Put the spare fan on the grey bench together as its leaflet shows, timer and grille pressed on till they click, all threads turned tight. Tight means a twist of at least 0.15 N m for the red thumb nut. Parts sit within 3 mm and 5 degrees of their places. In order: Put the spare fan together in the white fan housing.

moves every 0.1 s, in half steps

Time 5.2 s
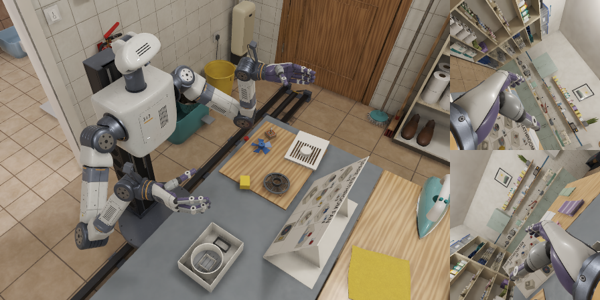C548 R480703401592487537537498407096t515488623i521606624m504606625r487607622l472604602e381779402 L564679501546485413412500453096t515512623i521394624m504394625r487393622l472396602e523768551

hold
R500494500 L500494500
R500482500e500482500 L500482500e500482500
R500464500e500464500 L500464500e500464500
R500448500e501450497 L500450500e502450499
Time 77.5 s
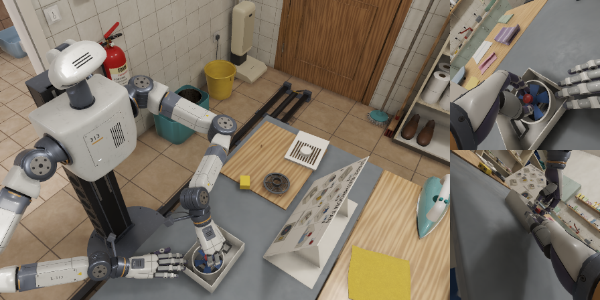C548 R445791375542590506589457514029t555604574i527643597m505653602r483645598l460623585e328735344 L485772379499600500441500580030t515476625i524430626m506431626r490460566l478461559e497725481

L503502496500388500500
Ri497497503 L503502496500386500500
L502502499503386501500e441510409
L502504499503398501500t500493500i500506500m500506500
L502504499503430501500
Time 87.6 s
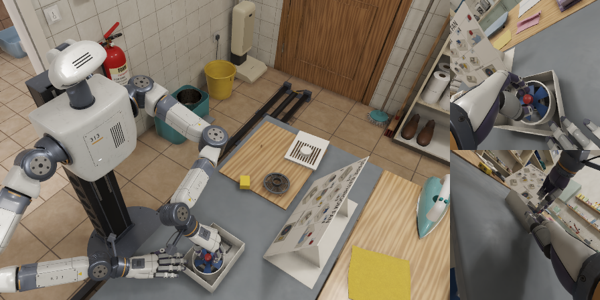C548 R445791375542591506589458515030t555604574i527644597m504654601r482645598l460623585e328735344 L486772379499600498401500512029t515475624i524432626m506431625r490460566l479461559e487724462

Rr504498502 L500504500502454499500t500496500i500506500m500505500
Ri496498502m499493508 Lt500496500i500506500m500505500
Ri497499501 L503504501503498501500i500506500m500505500
L502502499503508501500t500496500i500506500m500502500
Ri497498502m499492508 L502502499503516501500t500498499i499502499
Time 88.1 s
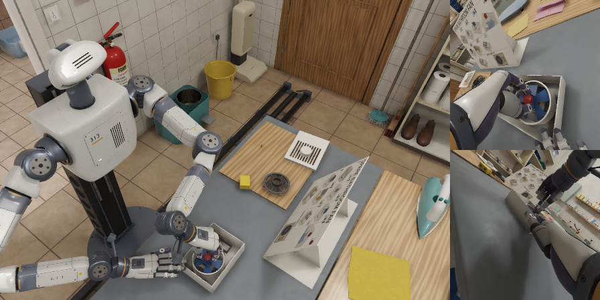C548 R445791375542591506589458515030t555604574i527644597m504655601r482645597l460623585e328735344 L486772379500600499400500494017t515471625i525440626m507438626r490460566l479461559e484725458

L500502500501550502500t500493498i499503498m500503498r500500498l500500499e533486537
Rr505498502 L502504499500588500500t501490497i498505498m500505498r500500497l501500497
L503502501500612500500t500492498
Ri496498502 L501502502500616500500t500491498i499506498r500500497l501499497e552484588
Rm499493507 L500502500501618502500t499490498m499505498r500500497l501500497
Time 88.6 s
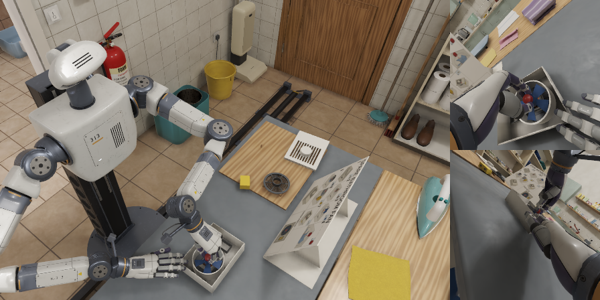C548 R445791375542591506589458515029t555604574i527644597m504653602r482645597l460623585e328735344 L486773379500600500421500561016t516470624i524440626m507438625r490460563l479461557e494722473

Rr505498503 L502502499501614502500t499490497i499507498
Rm499493508 L502502499499604503500r500500497l500500498e524476551
Rm499492508 L503502501498592501500l500500498
Ri496498503m498493508r505498502 L503500501498586501500r500499497
Rr505499501 L504500498499584503500l500499498
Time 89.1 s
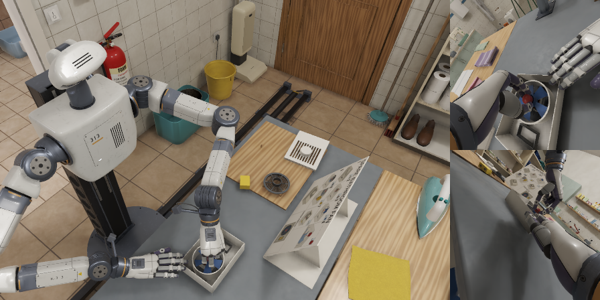C548 R445791375542591506589458515029t555604574i527643597m504653602r482645598l460623585e328735344 L485773379500600501497499600015t515469624i524440626m506438625r490460559l479461553e500717484

L504502498499582503500
Ri496499501r505498502 L504502498499582503500r499499498
L504500498500588500500
L504502498500594500500r500499499l500499499
L503502496500600500500
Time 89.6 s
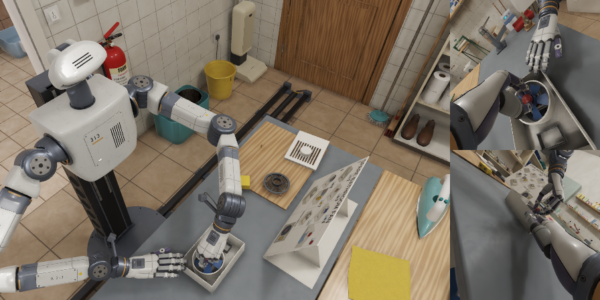C548 R445791375542591506589458515030t555604574i527644597m504654601r482645597l460623585e328735344 L486773379500600501566499575015t515470624i524440626m506438625r490459557l479459551e495722475

L503502496501604502500r500498499
L501500497500586500500
Rm499492509 L501500497500546500500
L502500499502514499500
Ri496499501 Lt499491498i499505498m501504498
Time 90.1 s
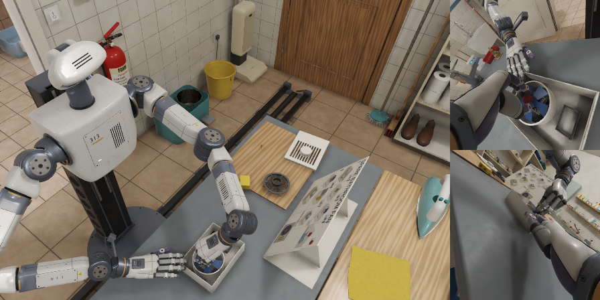C548 R445791375542591506589458515030t555604574i527644597m504655601r482645597l460623585e328735344 L486773379499600500596501529015t515470624i524440626m506438625r490457556l478459551e485720458

Rm499492508 Lt499493499i499504499m501503499
Lt499495499i499503499m500502499
Rm499492508 L502502499499496498500t500498500i500501500m499501500
Rm499492509 L502502499499492498500t500501500i500499500m499499500
L503502501499482498500t500503500i500497500m500497500
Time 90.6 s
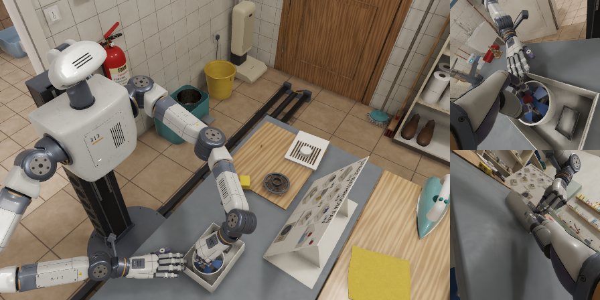C548 R445791375542591506589458515029t555604574i527644597m504654602r482645597l460623585e328735344 L486773379500600500595500531018t515471625i524440626m506438625r490457556l478459551e486721459

L502502499500470500500t500505500i500495500m500495500
Ri497498501m499491509 L504502498500440500500t500506500i500491500m500494500r500502504l500500503e540510569
Rm499491509 L504502498500410500500t500502500r500501504l500501503
Rm499491509 L503502501500398500500i500496500r500502507l501502506
Ri496497502 L500502500498402501500m501499500l500501504
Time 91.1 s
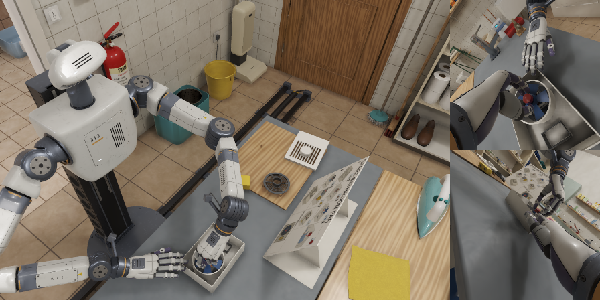C548 R445791375542591506589458515029t555604574i527643596m505653602r482645597l460623585e328735344 L486773379501600502563498577030t515476624i524430626m506431625r490459560l478460554e495722476

Ri496498502 L499500498498408501500r500500504l500500503e527478556
L499502498498414501500r500500502l500500502
L501500497498416501500r500500502e510484520
Ri496497503 L502502499498414501500
Ri496498502 L502500499498412501500l500500501
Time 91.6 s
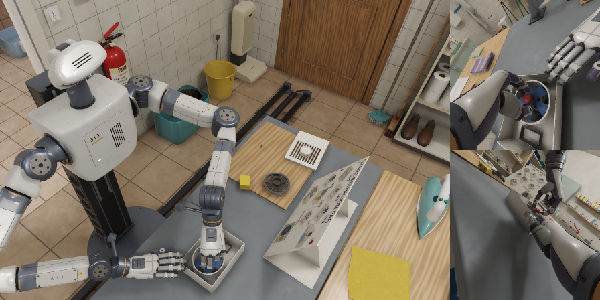C548 R445791375542591506589458515029t555604574i527643596m505653602r482645597l460623585e328735344 L486773379500600501492499600030t515476624i524431626m507431625r490459565l478460558e500719484

Rm498493508 L502502499500406500500r500501501
Ri496497504 L501502497501398502500
Rm498493508 L502502495500390500500
Ri496498503 L503502496500388500500l501501501e461510421
Ri496497504m499493508 L503502496502388499500
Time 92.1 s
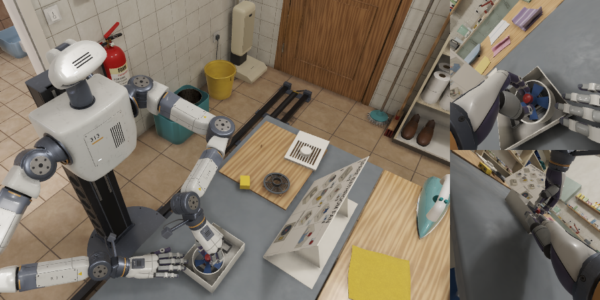C548 R445791375542591506589458515030t555604574i527643597m504654601r482645598l460623585e328735344 L486773379499600499418499557030t515476624i524431626m507430625r490460566l478461559e494722473

Ri496498503 L504502498502386499500
Rm499493507 L500504500503404501500t500495500i500507500m500505500e445514425
Rm499493507r505499502 L498504501503436501500
Ri497499502m499493507 L500502500503468501500t500495500i500507500m500506500
Rm499492509 L502502499503490501500t500495500i500507500m500506500
